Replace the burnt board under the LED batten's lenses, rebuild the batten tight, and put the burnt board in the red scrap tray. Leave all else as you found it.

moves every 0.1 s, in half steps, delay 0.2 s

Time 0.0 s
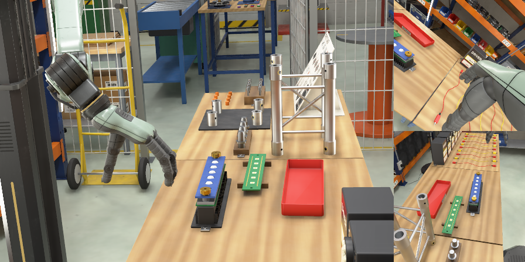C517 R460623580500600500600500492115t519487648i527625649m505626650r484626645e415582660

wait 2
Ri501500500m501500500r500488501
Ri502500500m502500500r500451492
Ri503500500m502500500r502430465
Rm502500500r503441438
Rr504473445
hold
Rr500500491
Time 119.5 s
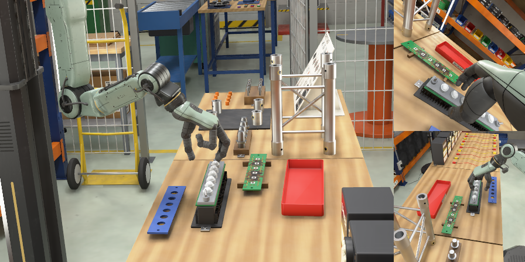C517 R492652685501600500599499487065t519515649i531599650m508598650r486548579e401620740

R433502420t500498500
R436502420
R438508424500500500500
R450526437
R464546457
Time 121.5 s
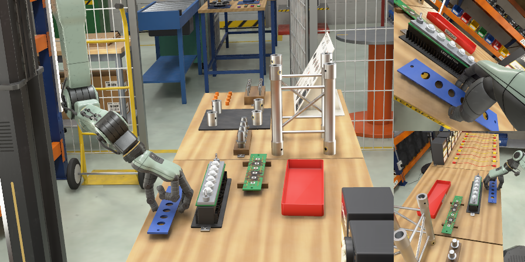C517 R470675657503600500599497486049t519521649i531589650m508589650r486548580e403620736

Rt501509498i499496499m500495498r500500498
Rt502518496i499491498m500490496r500500496
Rt502526494i499488497m499488495
R500494500r500500496
R500484500t502526495i499487498m499487497r500500497
R500462500r500500497
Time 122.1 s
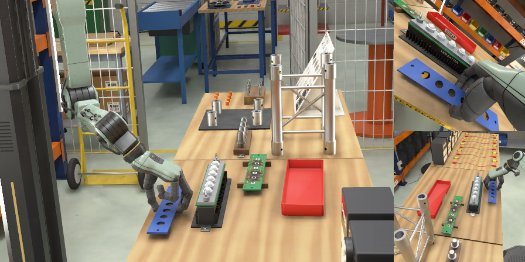C517 R470675657503600500599497486046t520522648i531588650m508588649r487548575e403620736

R500442500t502526494r500501497
R504426502
R511420505r500501497
R530428515
R553444526500498500500t501526494r500501497
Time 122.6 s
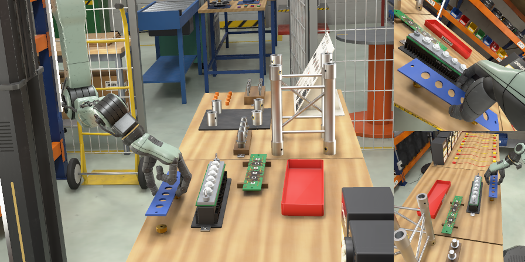C517 R470659658503600499599497486046t520522649i531588650m508588650r486549571e404620734

R571468538
R581488545
R585496547r500501499
R583500544
R565508532
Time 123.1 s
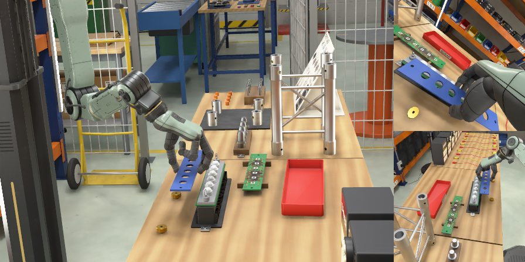C517 R490651668502600499599498487046t519523649i531588650m508588650r486551568e407620732

R542516521
R520512511
hold
hold
hold
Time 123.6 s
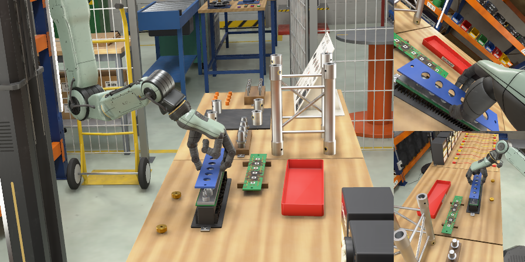C517 R500653674502600499599498487046t519523649i531588650m508588650r486551567e409619731

hold
R500504500
R498508501503500500500
R498508501
R500506500
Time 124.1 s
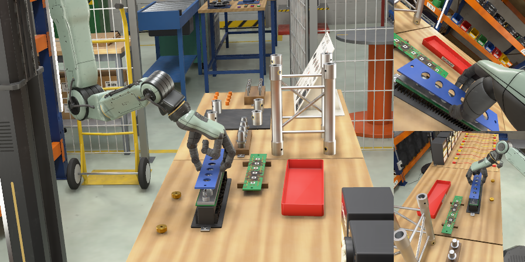C517 R500654674503600500599498486046t519523649i531588650m508588650r486551567e409619732

R501508502
R501510502
R500506500
hold
hold
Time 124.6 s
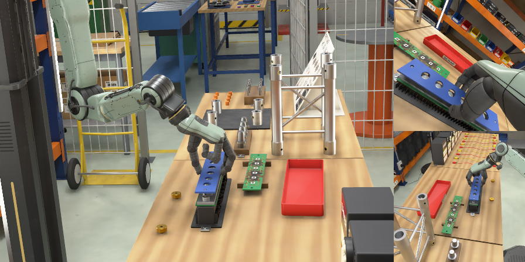C517 R500657674502600501599498486046t519523649i531588650m508588650r486551567e409619732

R503504500500500507500
R504510499500500514500
R504512499
R503510500
R498508501498500494500
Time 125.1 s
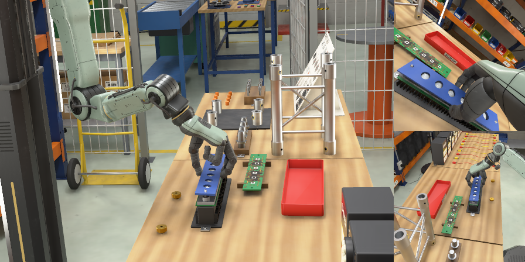C517 R500659674496600501599504486046t519522649i531587650m508588650r486551567e411619730

R496506501498500487500
hold
R498500501499500496500
hold
hold
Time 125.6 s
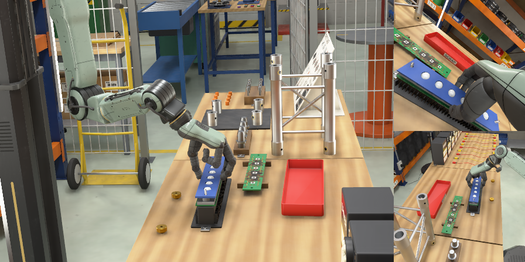C517 R500660674502600500599498487046t519522649i531587650m508588650r486551567e408620732

R500502500t502520496i499490498m500490497
Rt500507499i500497499m500496499
Rt500499500i500501500m500501500
hold
Ri500501500m500501500
R500496500t500499500i500501500m500501500
R500472500t500498500i500503500m500503500
R497452495t500494500i500507500m500507500r500499503
R476456470t500495500r500498507
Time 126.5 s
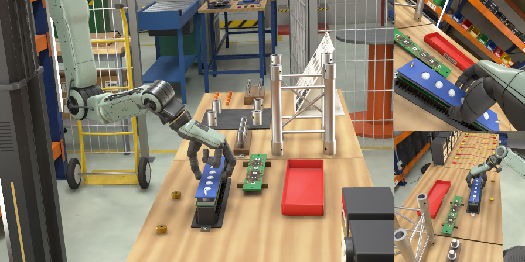C517 R500659674502600500599498486051t519520649i531590650m508590650r486551567e408620732

R455474444501500502500t500498500r500497508
R443488427r500498508
R439496421
R436500420500500503500r500500503
R436500420
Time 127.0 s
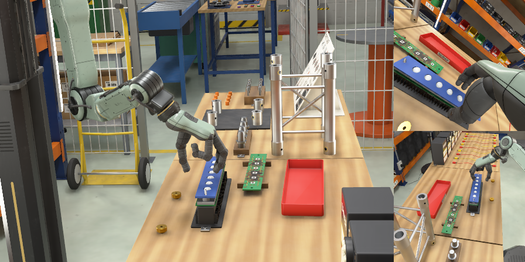C517 R490651661503600500599498486062t519516649i531596650m508597650r487548577e410619726

R437500422500500503500r500500501
R438502424500500503500
R442512428
R450526437500500503500
R464542457
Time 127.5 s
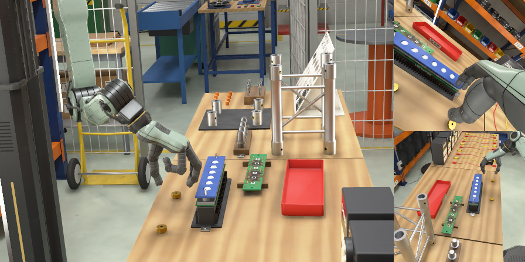C517 R472652639501600500599499487062t519516649i531596650m508597650r487548579e411617714

R480554475
R492558489
R498554497
R498550501498500501500
R500544503
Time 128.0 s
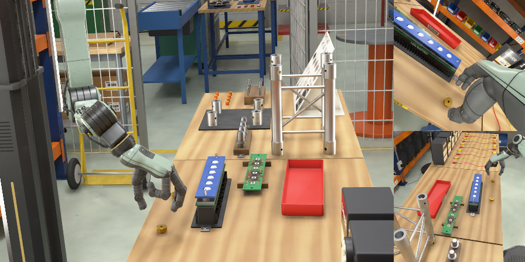C517 R465665630500600501599500487062t519516649i531596650m508597650r487548579e410616711

R501526502
hold
hold
hold
R503518500t501502500i499498500m500498500
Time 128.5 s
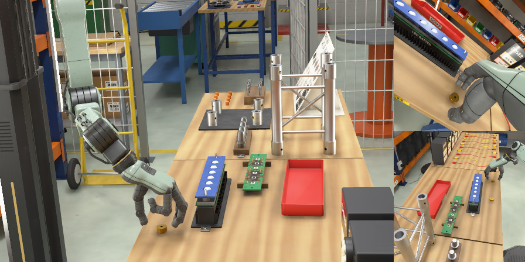C517 R465672631500600500599500487062t519516649i531596650m508597650r487548579e410616712

R504534499t501505500i499495500m500494500
R503526500t500509500i500491500m500491500
Rt500511500i500490500m500489500
Rt500511500i500489500m500489500
Rt500510500i500489500m500489500
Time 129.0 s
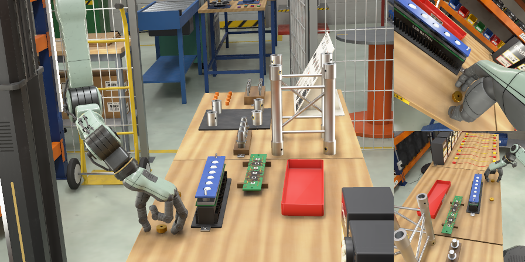C517 R466677631500600500599500487045t519524649i531588650m508588650r487548579e410616711

R500500500t500510500i500489500m500489499
Rt500510500i500494500m500494500
Rt500504500i500494500m500494500
Rt500502499i500498499m500498499
Rt501508497i499494498m500494497r500501498
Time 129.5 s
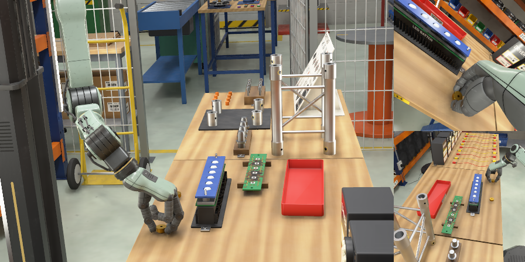C517 R466677631500600500599500487021t520536649i531575651m508575651r487548579e410616712

Rt502517495i499492497m500493496r500500496
Rt502518494m499492496
Rt501519494i498491497m499491496r500500497
R500494500t501518495r500500497
R500484500t501517495i498490497r500500497
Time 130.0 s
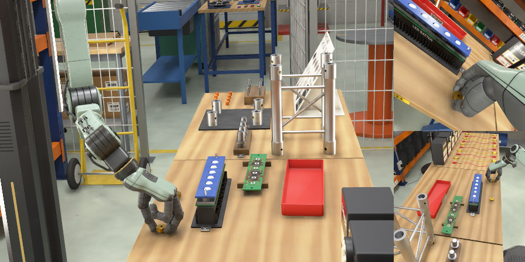C517 R466677631500600500599500487017t520538648i531573650m508574649r487548575e410616712

R500464500r500501497
R500444500r500501497
R500428500
R504420502500498500500r500501497
R521422505500490500500
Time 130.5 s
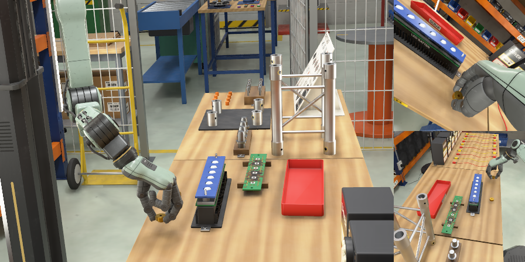C517 R466668631500600500599500487017t520537648i531573650m507574649r486549571e410616712

R540432511501482502500
R564454518503472500500t501517495m500491497r500502499
R583478524502464499500
R592492526500462500500
R590498527500462500500
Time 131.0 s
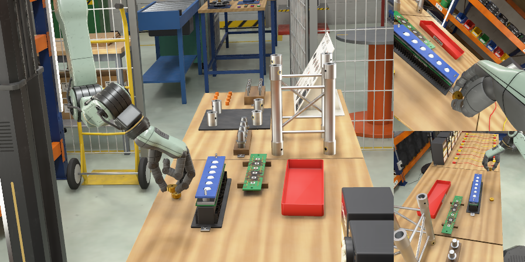C517 R479650635500600500600500507017t520537648i531573650m508574650r486552568e417613704

R568506520502472499500
R541514513502482499500
R518512504
R504504502
R498500501499500498500
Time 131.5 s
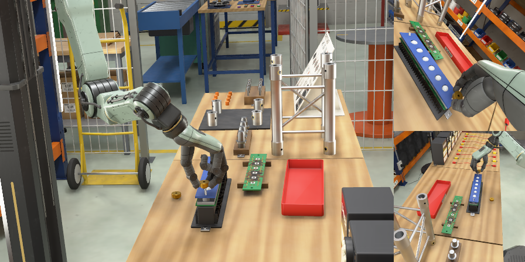C517 R495652639499600500595501530017t520537648i531573650m508574650r486552568e425609698

hold
hold
R500502500
R500504500501500502500
R498506501
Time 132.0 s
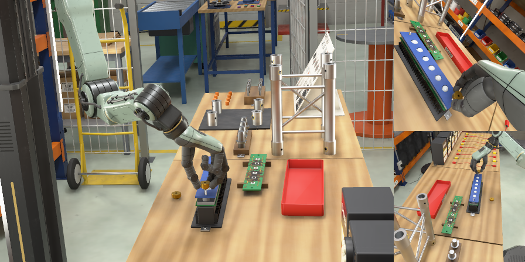C517 R495652639500600500595500530017t520537648i531573650m508574650r486552568e425609699

R498510501500502500500
R500512500500512500500
R500512500500524500500
R498508501500536500500
R498504501500544500500
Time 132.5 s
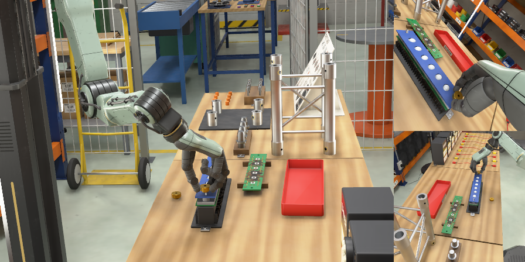C517 R495655639499600501598501521017t520537648i531573650m508574650r486552568e424610701

R500502500500544500500
R500500500500538500500
R498500501498522501500
hold
hold
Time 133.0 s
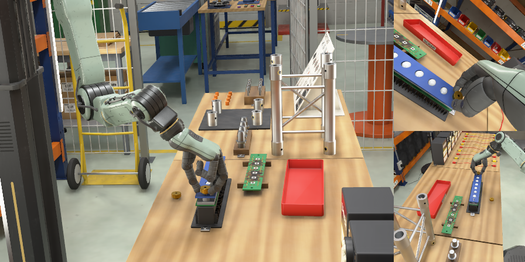C517 R495656640499600501599501487017t519537648i531573650m508574650r486552568e420614710

Rt501513496i499493498m500493497
Rt500504499i500498499m500497499
Rt500499500i500501500m500501500
R501500502500500500500
R517498510t500499500i499501500
R536498519499500498500m500501500
R542498517t501500499i500503500m500503500
R540498508t502501499i500508500m500508500r500498503
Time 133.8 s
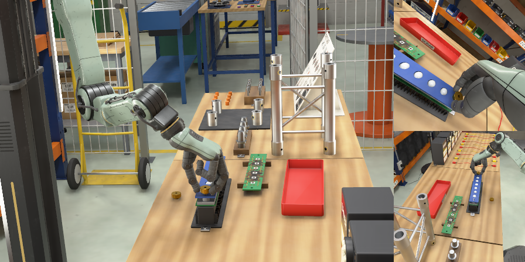C517 R497656641499600501599501486025t518530649i531575650m508575650r486552568e421614710

R537498493t500501498i500509500m500509500r500499506
R531500481r500499506
R519498472t496502499r500499507
R507498465r500498505
R495498465t489502500r500498504
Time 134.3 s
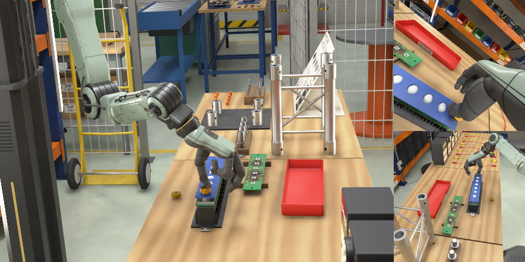C517 R506656641500600501599501486040t526525648i531584650m508585650r486550574e425612707

R481500467t487497500r500499502
R469502478t488492501r500500502
R464502491t492488502r500500501
R470500509t497488502
R478500521t501493501
